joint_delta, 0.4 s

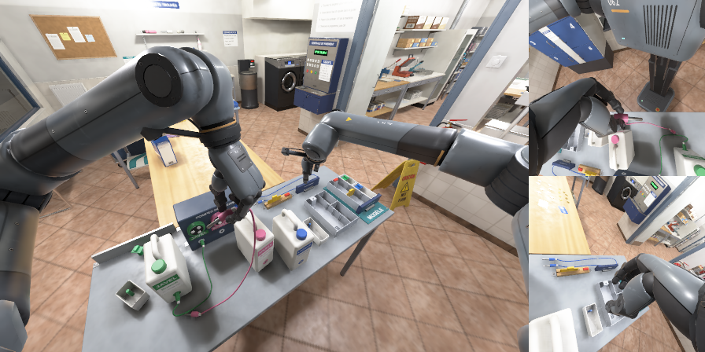R joints 88 57 -83 86 -114 67 -112, 656 -132 1267, 0 -1 -100, 97 -23 0, 34, tips 17 22 124, 26 72 124, 6 72 124, -13 40 67. L joints 74 62 -34 130 126 -99 -21, 352 82 1418, 4 33 -94, 42 85 32, 2, tips 15 -33 124, 24 -58 125, 6 -45 63, -14 -43 56. Torso joints 921. Base. Camera 136 2 1687, 77 4 -63, 4 -100 0

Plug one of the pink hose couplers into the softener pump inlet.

R500502500502500499500499t500499499i500500500m500500500r500500499 L419488415513359469315498t505476491i498523489m500500501r500500500 B500500500
